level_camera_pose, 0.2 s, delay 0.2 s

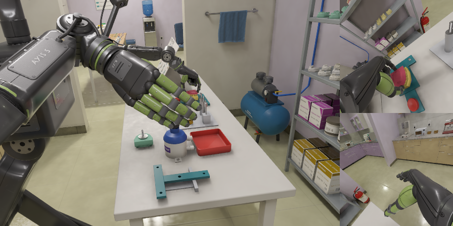R 7 168 444, 70 66 27, 36 0 -93, 96, tips 15 -12 123, 21 106 124, 4 106 125, -13 107 122, -28 104 102. L 83 435 1235, 1 100 1, -99 1 -12, 33, tips 16 -15 124, 15 -81 125, 6 -45 64, -10 -42 57, -22 -41 52. Base. Camera 497, -2 41 91, 100 6 0
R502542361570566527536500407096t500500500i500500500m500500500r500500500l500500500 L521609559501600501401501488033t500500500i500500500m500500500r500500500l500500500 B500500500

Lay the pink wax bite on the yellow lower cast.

R502542361570565528536500407096 L521609559501600501401501488039t500505500i500495500m500500501l501500501
